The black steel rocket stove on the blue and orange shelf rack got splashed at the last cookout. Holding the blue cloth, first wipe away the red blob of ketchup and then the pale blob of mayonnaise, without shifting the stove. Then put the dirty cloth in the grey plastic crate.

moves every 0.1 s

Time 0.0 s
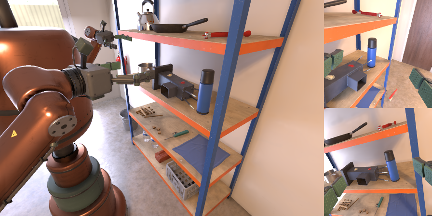C529 R481533367560507580580502440138e390589278 L445531502588517456453519414138e343594524

hold
R500501500 L500501500
R500505500e499503497 L500505500e500505500
R500511500e499507495 L500511500e500511500
R500518500e499512493 L500518500e500518500
R501524500e499518493 L500523500e500523499
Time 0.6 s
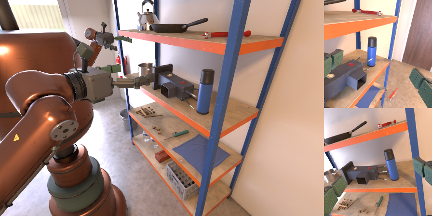C529 R481537367560507580580502439138e390591276 L445534502588517456453518414138e343597524

R501529500e497523494 L501529500e500528496
R500534500e495527496 L501534500e500532492
R500532499e496527496 L501532500e500531493
R500530499e498526496 L500529500e501529496
R500527500e501524496 L500527499e501526498
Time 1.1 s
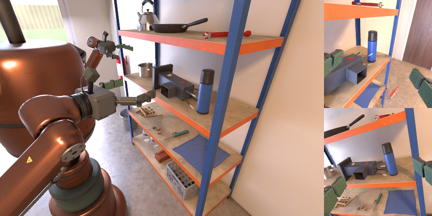C529 R482550367560507580580503439138e389601274 L446547502588517456453519413138e343610522

R500527500e501525496 L500527500e500526498
R500528500e501525496 L500528500e500527497
R500529500e501526496 L500528500e500527497
R500529500e501526496 L500529500e501527497
R500529500e501526496 L500529500e501527497
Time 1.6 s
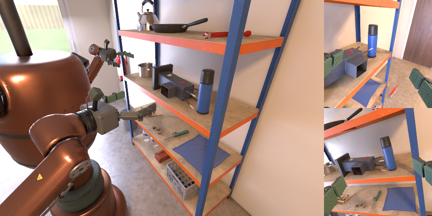C529 R482560367560507580580502439138e389612272 L446557502588517456453518413138e343622520

R500528500e502526496 L500528500e501527497
R500528500e502525495 L500528500e501527497
R500528500e502526496 L500529499e501527496
R500528500e502525495 L500528499e501527496
R500528500e502526495 L500527500e501527496
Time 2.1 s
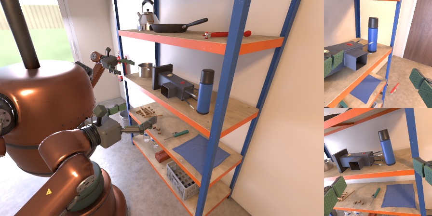C529 R482573367560507580580502439138e390623270 L446570502588517456453518413138e344633518

R500528500e502525495 L500528500e501527496
R500528500e502526495 L500529500e501527495
R500528500e502526495 L500528500e501527494
R499525500e503524494 L499525500e501525496
R499520500e506520492 L499521500e501522500
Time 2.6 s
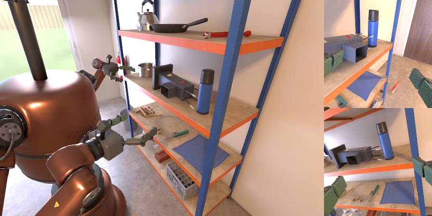C529 R482586367560507579580502439138e390634268 L446582502588517456453519413138e344645516

R499514500e505513493 L499515500e501516501
R499507500 L499508500
R499502500
hold
hold
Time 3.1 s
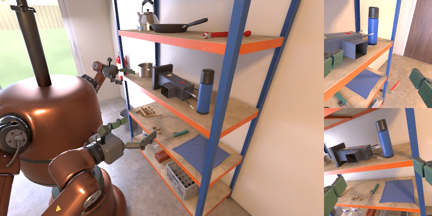C529 R481589367560507580580502440138e392637266 L445586502588517456453519413138e344649516

hold
hold
hold
L508509498500501505460
L516519496500502510460
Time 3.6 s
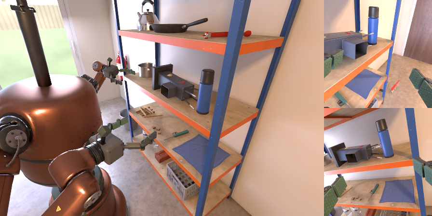C529 R481589367560507580580502440138e392637266 L446587502588518456453518414138e344649516

L527531493500503516460
L532539490500503520460
L536547487500502522463
L537551485501501522500
L536555483502499521500
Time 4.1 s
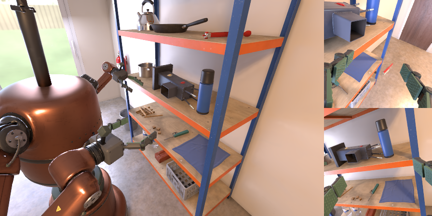C529 R481589367560507580580502439138e392637266 L459603498578540452447504416100e347639529

L535556482502498520500
L533557481503497518500
L531558480503496516500
L530559480504494514500
L528559479504493512500
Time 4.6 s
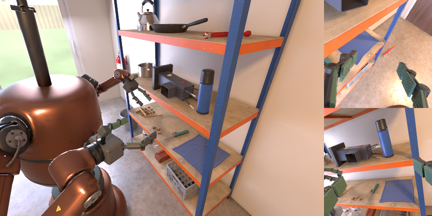C529 R481589367560507579580502439138e392637266 L472625490568559456449494414090e358631540

L527559479504492510500
L526559479504492508500
L526559479504492506500
L526559479504491504500
L527559480504491502500
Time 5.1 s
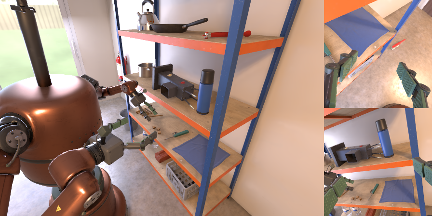C529 R481589367560507579580502439138e392637266 L484650482563570467460493409090e372635543

L528559480503490501500
L529558482503490499500
L531557483502490498500
L535556486502491496500
L539555488501492495500
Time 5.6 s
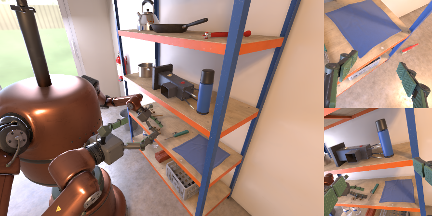C529 R481589367560507579580502439138e392637266 L496675474567571479474497404090e380651532

L543552492501494495500
L547549495500495495500
L551545499499496496500
L554541502499497496500
L557536505
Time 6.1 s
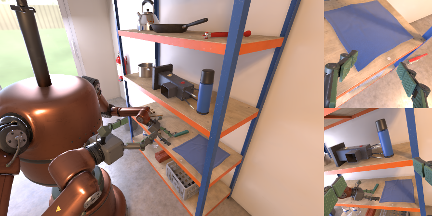C529 R481589367560507579580502439138e392637266 L517698472574566485482498402090e390662520

L560533506499499499500
L562529507500498502500
L563527508500497504500
L562525507501495506500
L559524505502494507500
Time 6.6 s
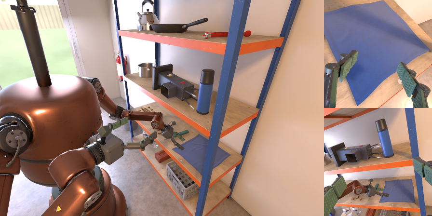C529 R481589367560507579580502439138e392637266 L543711475572568487485498401090e413664514

L550520503503493508500
L538515501503493507500
L523509499
L511504499501497502500
L503501500
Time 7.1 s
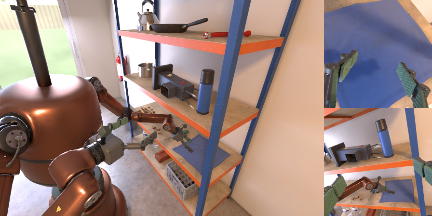C529 R481589367560507579580502439138e392637266 L557717475567574495492500400090e430663505

hold
hold
L511503498500500503500
L523506497501500507500
L538510494501500511500
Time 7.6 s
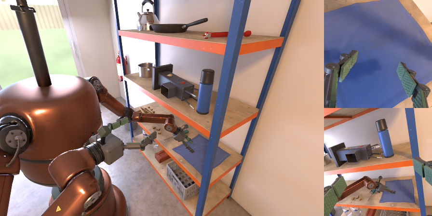C529 R481589367560507580580502439138e391637266 L561718475565576495493500400090e434662503

L544512493501500513500e566470475
L543512492501500512500e568463475
L537511494501500511500e561461477
L528510499501499507500e546467481
L519510503500499504500e532476485
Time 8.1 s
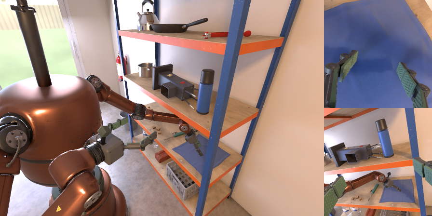C529 R481589367560507579580502439138e392637266 L576723472552585496493500400090e460648493

L512510505
L508510505500500501500
L505508503
hold
hold
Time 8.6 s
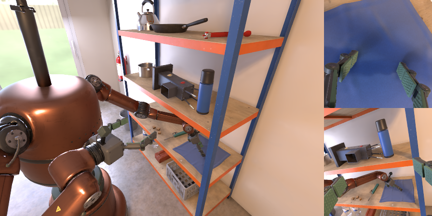C529 R481589367560507580580502439138e391637266 L581726473550587496494500400090e466643489

hold
hold
L498502501500500500490
L497500501500500500490
L497499501500500500490
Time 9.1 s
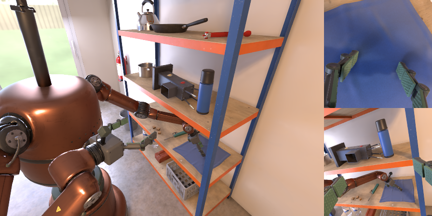C529 R481589367560507580580502440138e392637266 L581726473550587497494500400086e466643490

L497499500500500500490
L497499500500500500490
L498499501500500500490
L498499501500500500490
L499499501500500500490
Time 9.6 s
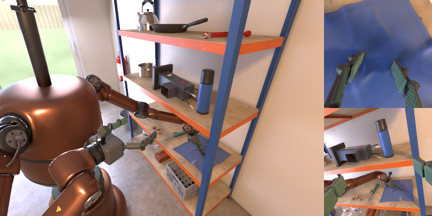C529 R481589367560507580580502440138e392637266 L581725474550587497494500400063e465644491

L499500500500500500490
L499500500500500500490
L499500500500500500490
L499500500500500500490
L500500500500500500490
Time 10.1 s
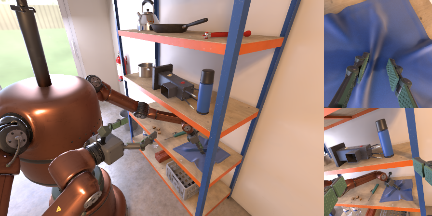C529 R481589367560507580580502440138e392637266 L580725474550586497494500400043e464644491

L500500500500500500490
L500500500500500500490
hold
hold
hold
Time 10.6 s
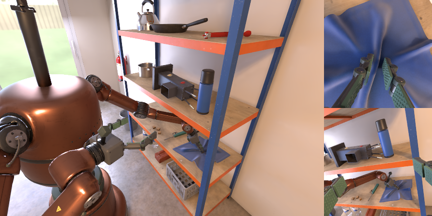C529 R481589367560507580580502440138e392637266 L580725474550587497494500400024e464644491

hold
hold
hold
hold
hold
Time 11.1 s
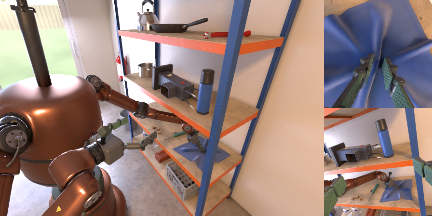C529 R481589367560507580580502440138e392637266 L580725474550586497494500400024e464644491

hold
hold
hold
hold
hold
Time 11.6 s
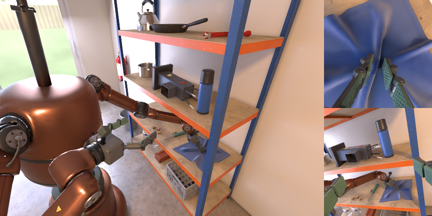C529 R481589367560507580580502440138e392637266 L580725474550586497494500400024e464644491

hold
hold
hold
hold
hold
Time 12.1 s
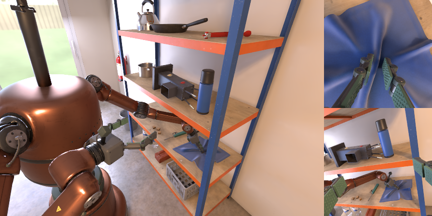C529 R481589367560507580580502440138e392637266 L580725474550586497494500400024e464644491

hold
hold
hold
hold
hold
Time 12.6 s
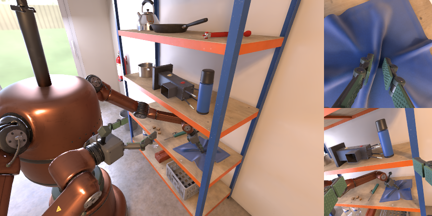C529 R481589367560507580580502440138e392637266 L580725474550586497494500400024e464644491

hold
hold
hold
hold
hold
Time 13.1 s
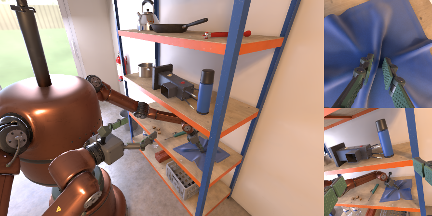C529 R481589367560507580580502440138e392637266 L580725474550586497494500400024e464644491

hold
hold
hold
hold
hold
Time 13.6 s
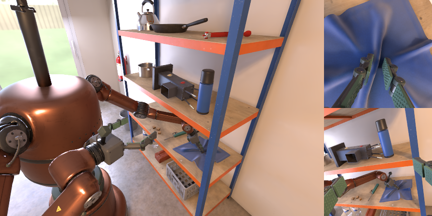C529 R481589367560507580580502440138e392637266 L580725474550586497494500400024e464644491

hold
hold
hold
hold
hold
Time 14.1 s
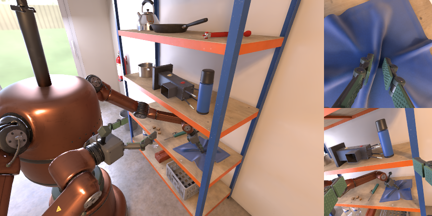C529 R481589367560507580580502440138e392637266 L580725474550586497494500400024e464644491

hold
hold
hold
hold
hold
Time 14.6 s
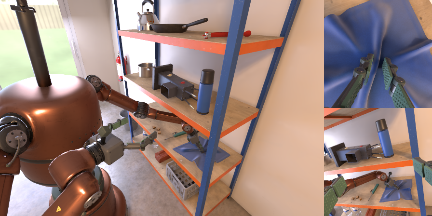C529 R481589367560507580580502440138e392637266 L580725474550586497494500400024e464644491

hold
hold
L500500500500500500490
hold
hold
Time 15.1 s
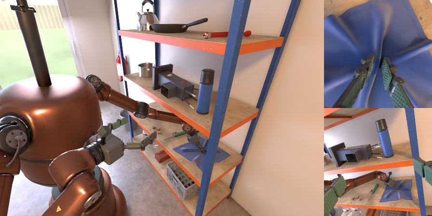C529 R481589367560507580580502440138e392637266 L580725474550587497494500400019e464644491

L500499500500500500493
hold
hold
hold
L500500500500500500494
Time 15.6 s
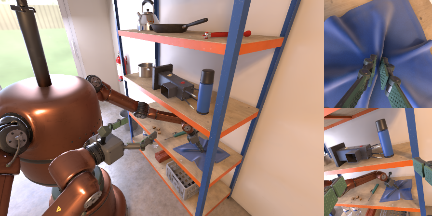C529 R481589367560507580580502440138e392637266 L580725474550587497494500400012e464644491

L500500500500500500494
hold
hold
hold
hold
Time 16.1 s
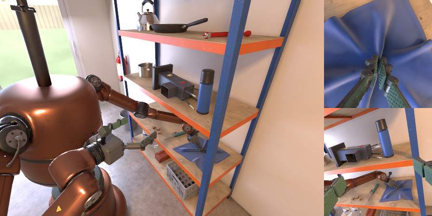C529 R481589367560507580580502440138e392637266 L580725474550587497494500400005e464644491

L500500500500500500490
hold
hold
hold
hold
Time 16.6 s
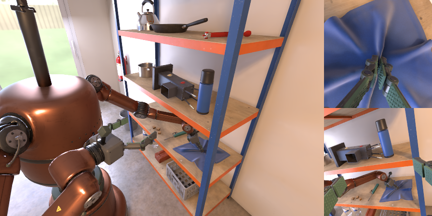C529 R481589367560507580580502440138e392637266 L580725474550587497494500400004e465644491

hold
hold
hold
L491489494499501495500
L479479487498503491500
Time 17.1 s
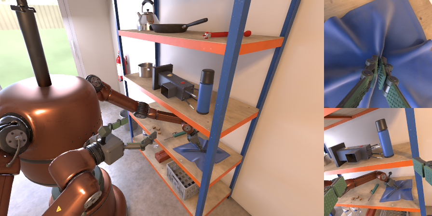C529 R481589367560507580580502440138e392637266 L580724473551586496494499400004e464645492

L461478479496504487500
L448484472495505487500e433536536
L438494470495505489500e431535529
L435499470495506491500e433530523
L433500472495506494500
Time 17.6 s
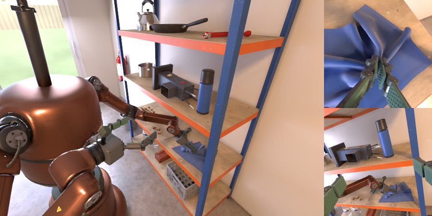C529 R481589367560507580580502440138e392637266 L560719463564576489487496401004e438659506

L432499475496506496500
L432493477496505499500
L432486481497505500500
L435475485497505501500
L439466489498506501500
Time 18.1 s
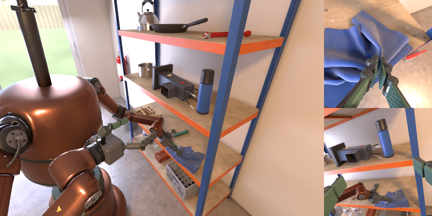C529 R481589367560507580580502440138e392637266 L532715455566573481480492402004e414664514

L446456493498505502500
L452448497499505502500
L459442500499504502500
L464438503499504502500
L470435506499503502500
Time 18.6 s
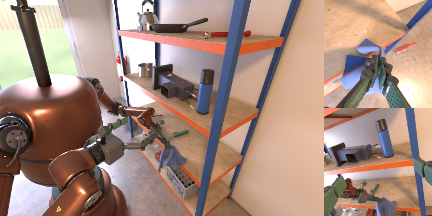C529 R481589367560507580580502440138e392637266 L512694453563574476475490404004e404658525

L475433508
L479432509
L483431510
L486430511500501500500
L489430513
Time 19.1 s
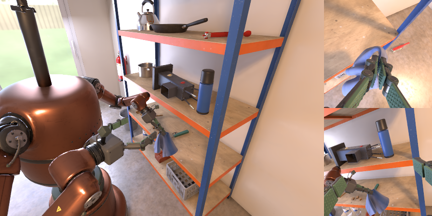C529 R481589367560507580580502440138e392637266 L503665457562574474474489404004e407648534

L492429513500500499500
L494429514500499499500
L496429514500498498500
L498429516501497497500
L500429516501497497500
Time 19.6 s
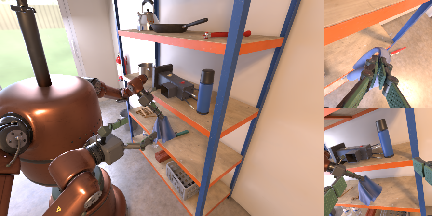C529 R481589367560507580580502440138e392637266 L500639463563573475475489404004e419636541

L502428517501496496500
L503429518501495495500e527448516
L505429519501494494500e519440519
L507430520501493493500e515440517
L510430520501491491500e509437516
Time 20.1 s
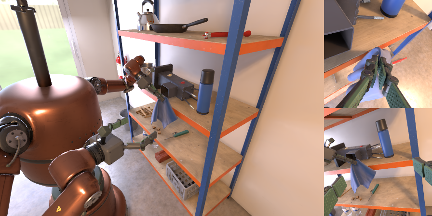C529 R481589367560507580580502440138e392637266 L502607471570569482482493402004e430614547

L513432522502488489500e503434514
L515435522503486487500e500437512
L516443522503484485500
L518454521503483484500
L518469518503483484500
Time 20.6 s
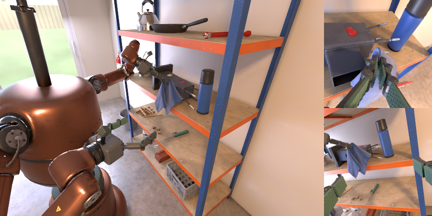C529 R481589367560507580580502440138e392637266 L508581480583555499500498400004e431590551

L517480515504484485500
L513489511503486487500
L509495508503489490500
L505498505501493494500
hold
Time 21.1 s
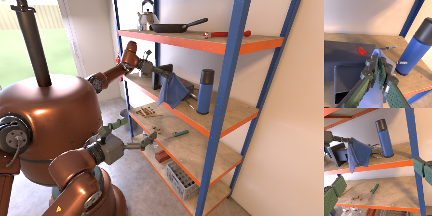C529 R481589367560507580580502439138e392637266 L514576485590541517518500402004e431581551

hold
hold
hold
hold
hold
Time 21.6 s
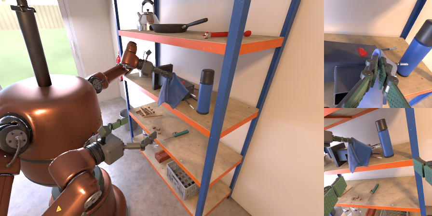C529 R481589367560507580580502440138e392637266 L514576485590539518520500402004e432581551

hold
hold
hold
hold
hold
